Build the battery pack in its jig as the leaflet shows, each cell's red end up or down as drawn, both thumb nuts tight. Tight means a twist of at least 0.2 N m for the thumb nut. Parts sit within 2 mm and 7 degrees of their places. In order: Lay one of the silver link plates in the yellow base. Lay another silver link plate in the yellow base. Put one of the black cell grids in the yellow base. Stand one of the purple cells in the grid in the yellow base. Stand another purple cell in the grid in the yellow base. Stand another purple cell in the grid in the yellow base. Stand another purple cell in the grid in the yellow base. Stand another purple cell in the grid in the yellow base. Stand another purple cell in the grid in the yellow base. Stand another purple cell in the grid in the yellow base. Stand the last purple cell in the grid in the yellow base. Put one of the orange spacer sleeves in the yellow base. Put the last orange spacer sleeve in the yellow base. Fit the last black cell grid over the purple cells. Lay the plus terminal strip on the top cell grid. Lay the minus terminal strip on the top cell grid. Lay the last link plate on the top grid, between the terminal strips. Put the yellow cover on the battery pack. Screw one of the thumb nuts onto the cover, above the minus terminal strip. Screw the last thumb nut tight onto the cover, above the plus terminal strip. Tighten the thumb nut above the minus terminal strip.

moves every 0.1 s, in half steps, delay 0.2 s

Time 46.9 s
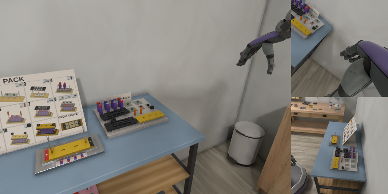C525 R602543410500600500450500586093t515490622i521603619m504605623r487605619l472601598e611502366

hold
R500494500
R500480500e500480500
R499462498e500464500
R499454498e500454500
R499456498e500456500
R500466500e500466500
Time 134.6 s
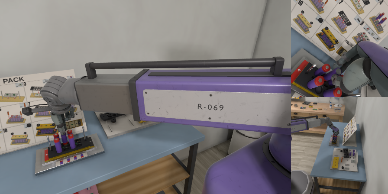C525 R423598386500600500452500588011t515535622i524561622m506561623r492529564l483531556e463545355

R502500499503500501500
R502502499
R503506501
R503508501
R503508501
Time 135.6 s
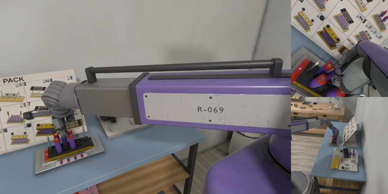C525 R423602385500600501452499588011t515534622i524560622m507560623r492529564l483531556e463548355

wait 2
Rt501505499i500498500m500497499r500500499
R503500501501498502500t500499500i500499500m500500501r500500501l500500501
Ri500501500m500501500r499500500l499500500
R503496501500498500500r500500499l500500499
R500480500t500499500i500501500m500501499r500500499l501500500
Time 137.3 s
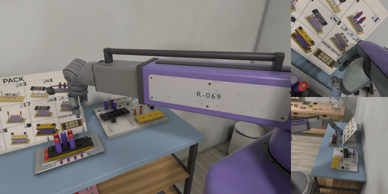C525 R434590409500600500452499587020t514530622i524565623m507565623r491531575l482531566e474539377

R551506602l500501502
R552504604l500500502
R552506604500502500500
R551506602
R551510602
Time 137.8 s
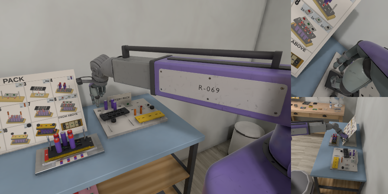C525 R447592436500600500452500588020t514530622i524565623m507565623r491532578l482532570e484541400

R547518595
R541528585
R528534555
R515534528
R507520508
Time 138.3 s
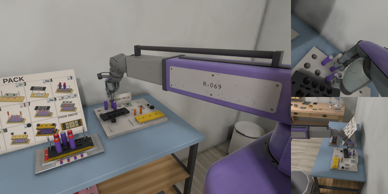C525 R458598460500600500452500588020t514530622i524565623m507565623r491532578l482532570e492546420

hold
R504498498
hold
hold
hold
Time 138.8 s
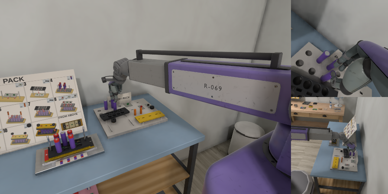C525 R459602463500600500452500588020t514530622i524565623m507565623r491532578l482532570e492548421

R502504499
R502510499
R502518499
R502520499
R503516501
R503510501
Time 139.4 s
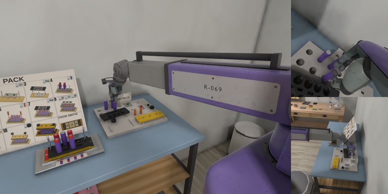C525 R459605463500600500452500588020t514530622i524565623m507565623r491532578l482532570e492552421

hold
R502500499
hold
hold
Rt501504500i500498500m500495500
Rt501505500i500496500m500494500
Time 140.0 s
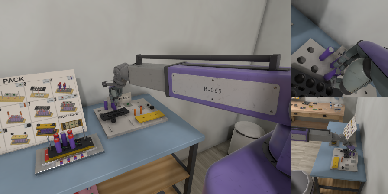C525 R459607463500600500452500588020t514530622i524565623m507565623r491532578l482532570e492553421

Rt500505500m500494500
Rt500502500i500496500m500496500
Rt500499499i500496499m499499499
Rt500500499i500495499
Rt501506498i499499500m499495498
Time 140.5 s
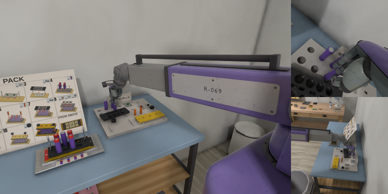C525 R459607463500600500452500588013t515532623i524561623m507560624r491532578l482532570e492553421

Rt501513496i499498499m500493497r500499496l501500497
Rt501512497m500494499l502499496
Rt501512497i499495499m500494498r500499496
R504488498i499494499m500493498r500499496l502499496
R504472498t501511496m500492497r500499496l501499496
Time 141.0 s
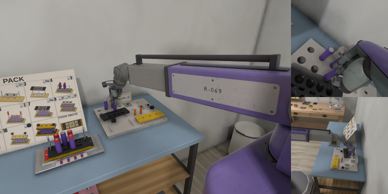C525 R459607463500600500452500588011t515534622i524561622m506559623r491531575l483531567e492553421

R502452499r500499496l501499496
R501434497t500512496r500499496l501499496
R498432483r500499496l501500497
R490442460r500499496
R478460435t501514495r500499496l500501498
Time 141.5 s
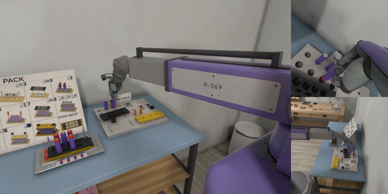C525 R458595461500600500452500588011t515534622i524560622m507558623r492529570l484530560e492543420

R470476412
R465488398t501516494i499494499m499492496r500500496l500501499
R465496394m499491496l500501499
R466498396r500500497
R466500396r500500497
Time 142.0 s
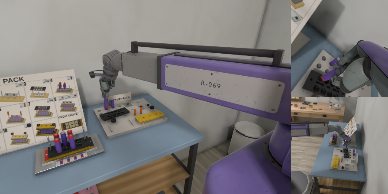C525 R449590437500600501452499588010t515534622i524560622m506558623r492529566l483531557e486538400

R466500396
R465500394
R466500396
R464502397
R466510400
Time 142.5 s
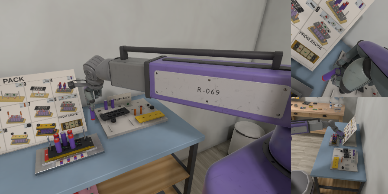C525 R441590412500600501452499588010t515534622i524560622m506558623r492528564l483531557e479539376

R469522410
R478530430
R488532461
R498524483
R502512495
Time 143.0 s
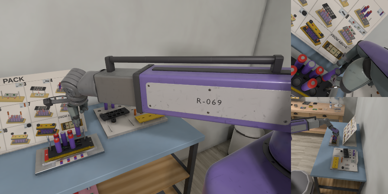C525 R434596392500600501452499588010t515534622i524560622m506558623r492528564l483531557e474544360

hold
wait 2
R501498502
R501500502504500498500
R500504500
R500506500
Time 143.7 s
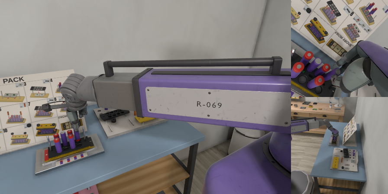C525 R433598391500600501452499588010t515534622i524560622m506558623r492528564l483531557e473545359

R503508501
R503510501
R502510499
R502508499
R503506501
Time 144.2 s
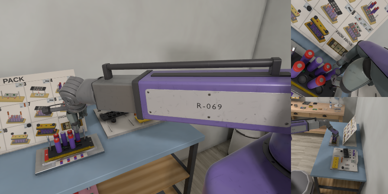C525 R433601392501600502452499588010t515534622i524560622m506558623r492528564l483531557e473548359

Rt500515494m499490495
hold
R502498499
hold
hold
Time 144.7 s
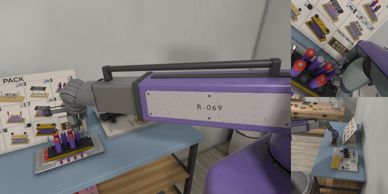C525 R433602391501600502452499588010t515534622i524560622m505557623r492528564l483531557e473548359

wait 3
R503498501502498499500t500508498i500497500m500495498r500500499
Rt499500500i500499500m500500499r500499500
R503498501500498500500t500499500i500501500m500501500r499500500
R501496502r500500499
R500480500t500500499i500502500m500501500r500501500
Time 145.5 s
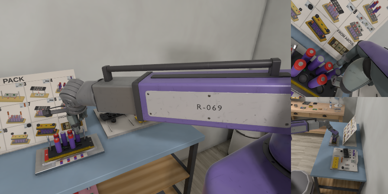C525 R433602392501600503451498587013t515532622i524560622m505559623r492528565l483531557e473548359

R501462502t500499500m500501500
R506450515t500496500i500504501m500504500
R508450536
R514464568t500499500m500505500r500500503l499501504
R518480595l499500506
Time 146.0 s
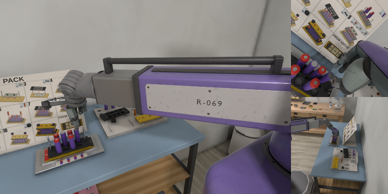C525 R434592397501600502451499587020t515528622i524564623m505563623r492529565l483531557e473541362

R520494612498500501500m501502500r499502509l500500510
R519502615l500500506
R521504618r499501506l500501504
R522506616501502502500r500501503l500501502
R522506616r500501503l500501502
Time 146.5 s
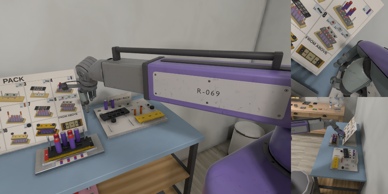C525 R438591422501600501451500587021t515530622i524565623m506565623r491531575l482532566e476539386

R521506614l500500504
R522508616500502500500
R521510614
R519520606
R517528593501500502500
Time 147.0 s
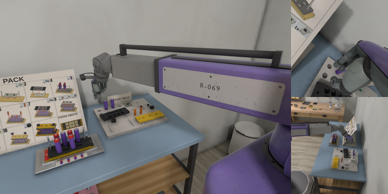C525 R443594452501600500452500588021t515530622i524565623m506565623r491532578l482532570e478542412

R514534563
R507532530
R505520509
hold
hold
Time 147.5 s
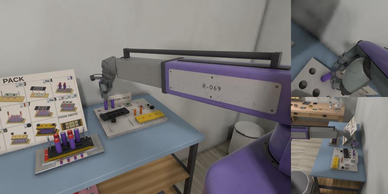C525 R445602467500600500452500588021t515530622i524565623m506565623r491532578l482532570e479549426

hold
hold
R502504499
R503512501498502501500
R503518501
R504518498500500500500
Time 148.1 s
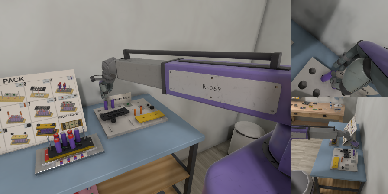C525 R445603467500600500453500588021t515530622i524565623m506565623r491532578l482532570e479550426

R504516498
R502510499
R502504499
hold
hold
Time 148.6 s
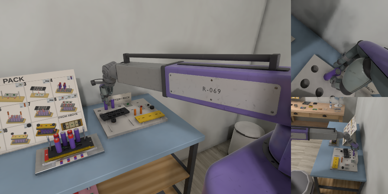C525 R445607467500600500453500588021t515530622i524565623m506565623r491532578l482532570e479553426

hold
Rt500504500i500494499m500496500
Rt500506500i500493499m500495500
Rm500495500
Rt500502500i500495499m500495500
Rt501504498i499498499m500498499
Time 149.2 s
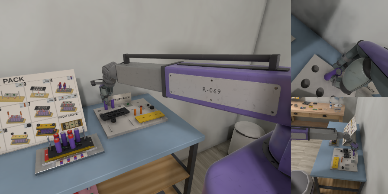C525 R445607467500600500453500588013t515533623i524560622m506561623r491532578l482532570e479553426

Rt501510496i499496499m500496498r500499497l501500498
Rt502516494i498494499m499494497r500499496l502499496
Rt502516494i498493498m499493497r500499496
R503488501i498492498r500499496l502500496
R504470498m500492497r500499496l502500496
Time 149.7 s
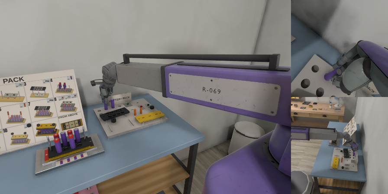C525 R445607467500600500453500588010t515535622i523559622m506561623r492531575l483531566e479553426

R500452484r500499496
R494440460r500499496l501499496
R489442433
R484450411r500499496l500500497
R480462397
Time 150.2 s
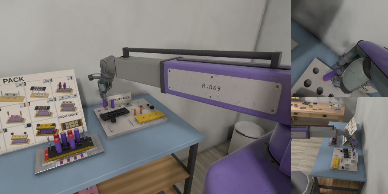C525 R444596459500600500453500588010t515534622i523559622m506560623r492529570l484530561e478544419

R479468391t501515495r500499496l500500498
R480472388r500500496l500500498
R478472389
R479472391
R479472391r500500497
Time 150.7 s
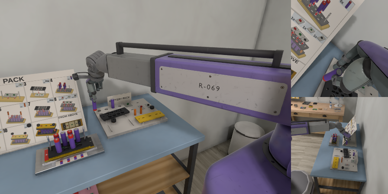C525 R438588431500600501453500588010t514534622i523558622m506560623r492529566l483531557e475537394

R479472391
R479472391
R478472389
R478472389
R481478394
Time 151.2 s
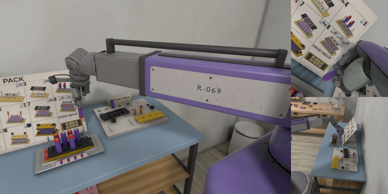C525 R431581400500600501453499588010t514534622i523558622m506560623r492528564l483531557e471531369

R480488397498498501500
R485508417
R491530446
R496552472
R500572491
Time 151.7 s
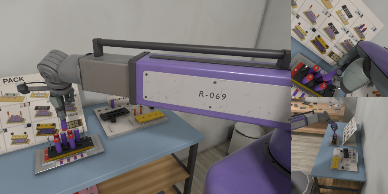C525 R427583379500600500452499588010t514534622i523558622m506560623r492528564l483531557e468532350

R501574497
R502560499
R503536501
R503514501
hold
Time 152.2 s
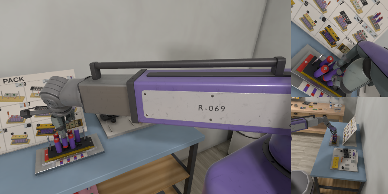C525 R427598378500600500452500588010t514534622i523558622m506560623r492528564l483531557e468545349

Rt503515494i499494498m499492496
hold
R500498500499500498500
R498500501501500497500
R498504501501500497500
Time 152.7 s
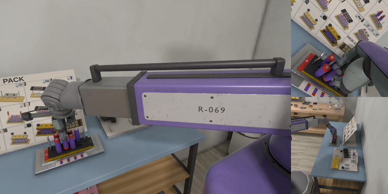C525 R427598378500600500452500588010t514534622i523558622m506560623r492528564l483531557e468545349

R500508500
R503508501
R503508501
R503508501
R502510499
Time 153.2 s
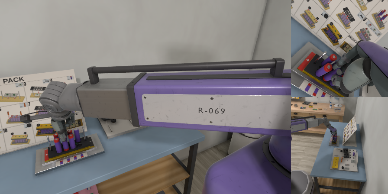C525 R426601379501600500452501588010t515534622i523558622m505560623r492528564l483531557e467547349

R502506499
R503502501
hold
hold
hold
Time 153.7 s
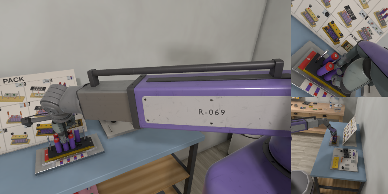C525 R426602379501600500452501588010t515534622i523558622m505560622r492528564l483531557e466548349

Rt501508497i500497499m500496498r500500499
R500500500500498500500t500499500i499500500m500499500r499500500
Ri500501500m500501500r499500500
R503496501r500500499
R503480501t501500500i500501500m500502500r501500500
R503462501t500499500i500501500
